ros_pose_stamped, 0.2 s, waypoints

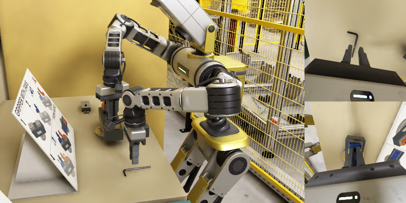R 399 59 112, 1 0 -100, 96 29 1, 8. L 367 254 43, 0 0 -100, -1 -100 0, 20. Base. Camera 607 1196 611, -28 -89 -36, -96 29 3
right_pose: {position: {x: 0.3989, y: 0.0591, z: 0.1123}, orientation: {x: 0.596, y: 0.803, z: 0.001, w: 0.003}}
right_gripper: {position: 0.0084}
left_pose: {position: {x: 0.3673, y: 0.2537, z: 0.0432}, orientation: {x: -1.000, y: 0.007, z: 0.001, w: 0.000}}
left_gripper: {position: 0.0205}
base: {forward: 0.0000, left: 0.0000, turn_left: 0.000}

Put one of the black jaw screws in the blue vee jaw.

right_pose: {position: {x: 0.3990, y: 0.0601, z: 0.1138}, orientation: {x: 0.672, y: 0.741, z: -0.001, w: -0.001}}
right_gripper: {position: 0.0000}
left_pose: {position: {x: 0.3674, y: 0.2537, z: 0.0430}, orientation: {x: -1.000, y: 0.008, z: 0.001, w: 0.000}}
